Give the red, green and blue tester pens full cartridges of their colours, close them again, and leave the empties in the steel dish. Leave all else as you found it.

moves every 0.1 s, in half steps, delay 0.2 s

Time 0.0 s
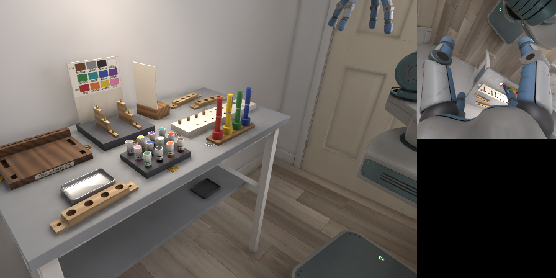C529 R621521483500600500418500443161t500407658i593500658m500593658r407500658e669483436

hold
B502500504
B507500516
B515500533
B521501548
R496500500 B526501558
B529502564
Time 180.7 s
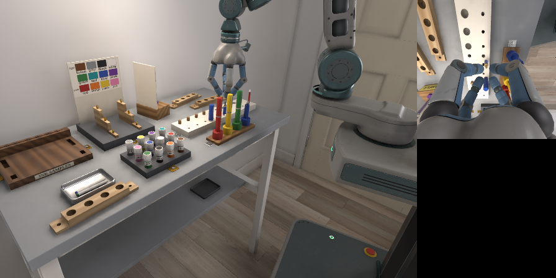C529 R518577471500600500504500400023t500479657i522500658m500521658r479500658e581482451

R500536500
R500526500
R502520499
R502510499
R500504500
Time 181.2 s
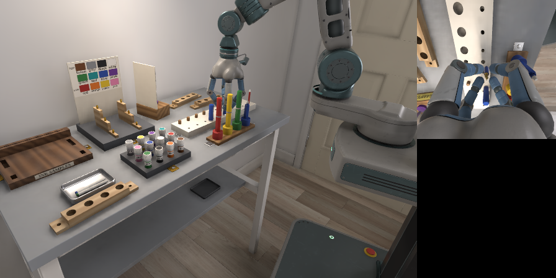C529 R518588471500600500504500400023t500479657i522500658m500521658r479500658e576484452

hold
hold
Rt500504501i495500500m500495500r505500500
hold
Rt500505500i494500500m500495500r505500500
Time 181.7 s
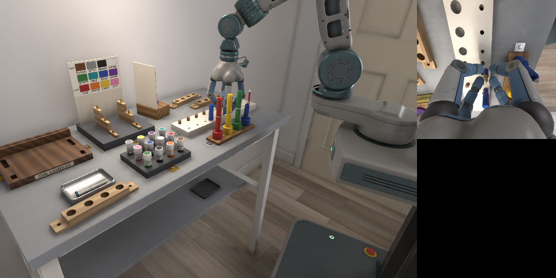C529 R518590471500600500504500400023t500479657i521500658m500521658r479500658e575484453

Rt500506500i494500500m500495500r506500500
Rt500506500i494500500m500495500r505500500
Rt500506500i494500500m500495500r506500500
Rt500503498i495500497m500496497r505500497
R500500500t500507495i489500493m500489493r512500493
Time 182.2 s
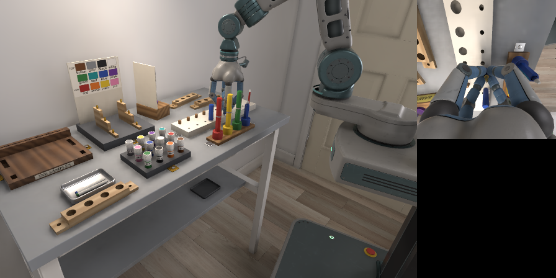C529 R518590471499600500504500400009t500487658i514500658m500515658r486500658e575484453

Rt500511493i482500489m500482489r518500489
Rt500512493i482500489m500482490r518500489
Rt500511494
hold
hold
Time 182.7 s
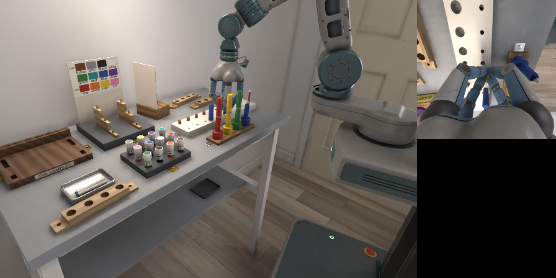C529 R518590471500600500504500400006t500488657i512500657m500513657r487500657e575484453

R500474500
R500448500
R502424499
R505414498
R522418486
R541432473
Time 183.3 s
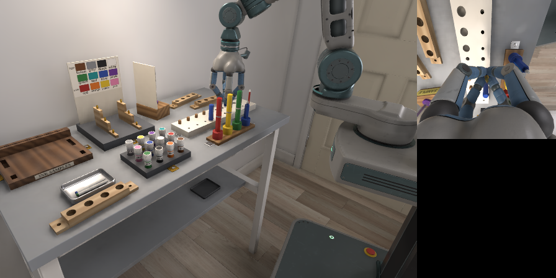C529 R518577471499600500504500400006t500488657i512500657m500513657r487500657e582482450

R555456462
R563478459
R558490463
R544494472
R526498484
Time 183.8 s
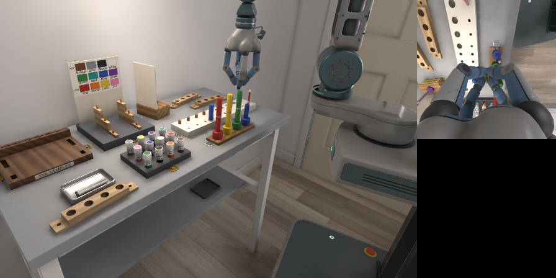C529 R529564463499600500504500400006t500488657i512500657m500513657r487500657e597481445

hold
hold
hold
hold
hold
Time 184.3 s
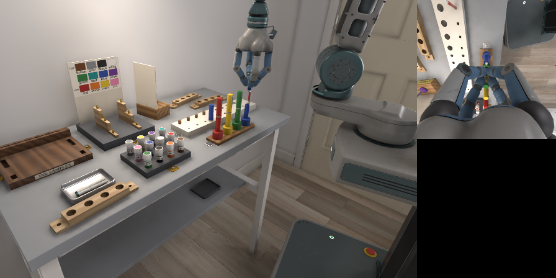C529 R535564460499600500504500400006t500488657i512500657m500513657r487500657e604481444

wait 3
R500518500
R499534498e487500495
R500536500
R500528500
R501522502
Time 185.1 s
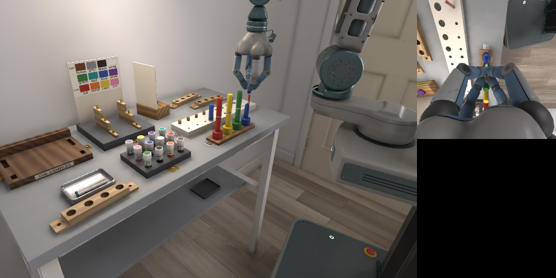C529 R535567460500600500504500400006t500488657i512500657m500513657r487500657e603481443

R500518500
R499510498
hold
R500500500
hold
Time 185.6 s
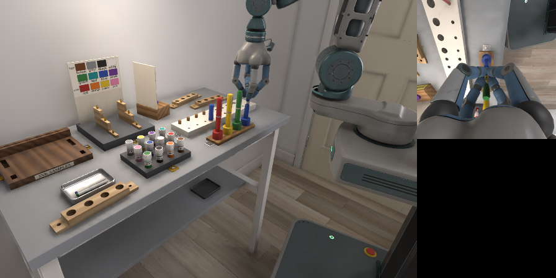C529 R535573459500600500504500400006t500488657i512500657m500513657r487500657e600481444

R500502500
R501510502
R501518502
R498514501
hold
R500502500
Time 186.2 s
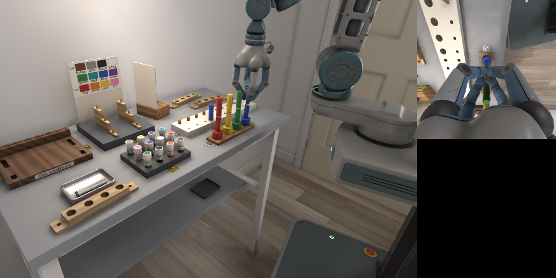C529 R535576460500600500504500400006t500488657i512500657m500513657r487500657e600481444

hold
R500502500500502500500
R500502500498522501500
R502500499495546502500
R503500501486558508500
R503500503478564514500i482501489r518501489
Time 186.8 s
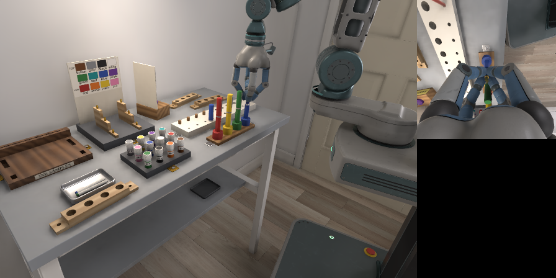C529 R535576460499600499492499400006t500488657i512500657m500513657r487500657e599481444

R504500505472568515500t500510495i482501490r518501490
R503502503468572512500i482501490m500482490r518501490
R501500502474582501500i482501490r518501490
R500500500479592487500i482501490m500481489r518501489
R499500498481596482500i482501489r518501489
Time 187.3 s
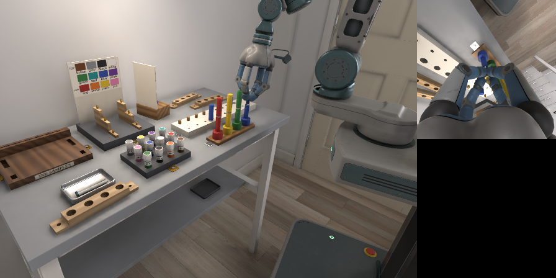C529 R536576460483597482435476428007t500488657i512500657m500514658r487500657e604481443

R500500500481598482500i482501489r518501489
R500500500481598482500i482502489r517502490
R499500498481598482500i481502489r517502490
R499500498481598482500i481502489r517502490
R500500500481596482500i481502489r517502490
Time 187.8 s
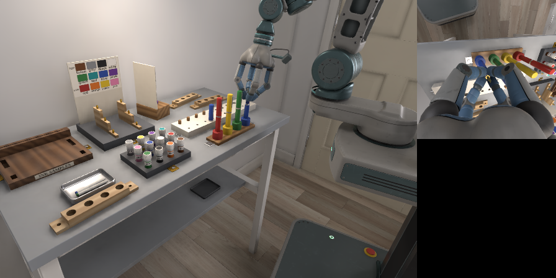C529 R536576460482597481402484512006t500488657i513500657m500514657r488500657e601481438

R500500500480596480500i481502488r517502490
R500500500482598479500i480502488r517502491
R500500500483598481500i480502488r516502491
R500500500481598482500i480502488r516502491
R500500500481596482500i480502488m500483490r516502491
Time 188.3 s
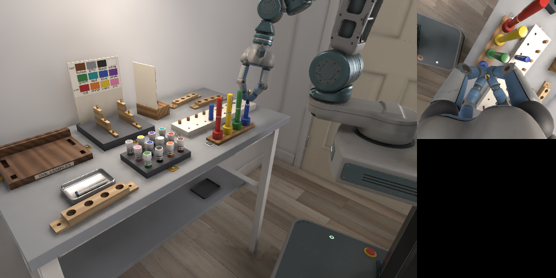C529 R536576460483597481450508586006t500488657i513500658m500513657r488500657e597481433

R500500500483596481500i480502488r516502491
R500500500483598481500t500511494i481502488r516502491
R500500500481598482500i481502489r516502491
R500500500481598482500i481502489r516502491
R499498498481598482500i481502489r517502491
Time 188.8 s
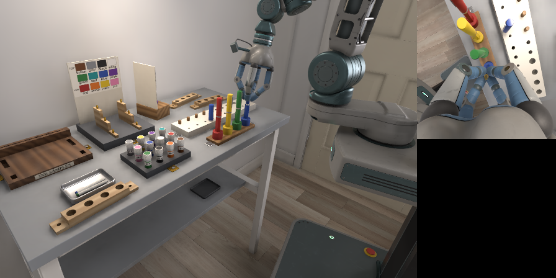C529 R536576460483597481540524588006t500487658i513500657m500513656r488500657e593481429

R499498498481596482500i481502489m501484491r517502491
R500500500484590483500i482502489m501484491r517502490
R500500500491556489500i482501489m501484491r518501490
R500498500496520495500i482501489r518501489
Ri482501489r518501489
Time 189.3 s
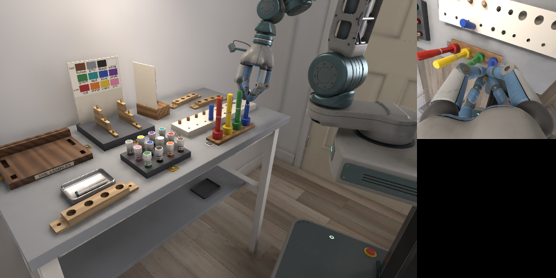C529 R535576460482597481596521520006t500487658i512500657m500513656r487500657e589481425

Ri482501489r518501489
Rt500509496i487501493m500488494r514501493
R500500500501498502500t500503499i495500498m500496498r505500498
R500498500501492502500t500499500i501500500m500501500r499500500
R502494499504474505500t500497500i503500500m500503500r497500500
R500490500509452509500t500495499i504500499m500504499r495500499
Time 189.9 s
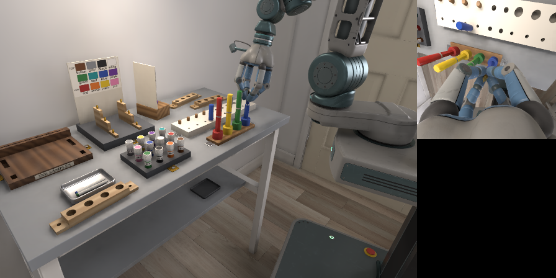C529 R535576460482597481595521521009t500486658i514500657m500514657r486500658e589481426

R500490500513428514500
R500492500517408519500i502500500m500501500
R500496500518398521500i502500501m500501501
R500498500518396521500m500501501
R500500500520398520500
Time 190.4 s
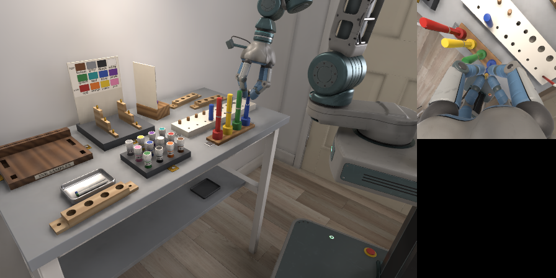C529 R535574460482597481562526574017t500481657i517500657m500517656r481500657e592481426

R500500500520398520500i501500500
R500500500518396521500
R501500502517396519500
R500500500520398520500
R500500500520398520500m500501500
